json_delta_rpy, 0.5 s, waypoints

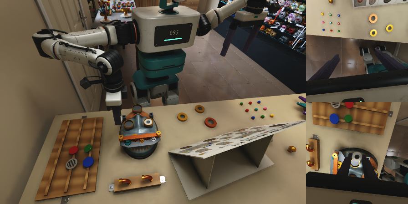R 389 -358 133, -2 -4 -100, -97 23 1, 35. L 330 241 314, 0 0 -100, 0 -100 0, 128. Base. Camera 791 -383 610, -65 29 -70, 38 93 4

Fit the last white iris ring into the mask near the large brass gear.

{"right": {"position": {"x": 10.4, "y": 38.6, "z": -20.8}, "rotation": {"roll": 2.2, "pitch": -0.8, "yaw": 0.0}, "grip": 0.23}, "left": {"position": {"x": 0.0, "y": 0.1, "z": 0.4}}, "base": {"forward": 0.4, "left": -0.1, "turn_left": 0.0}}
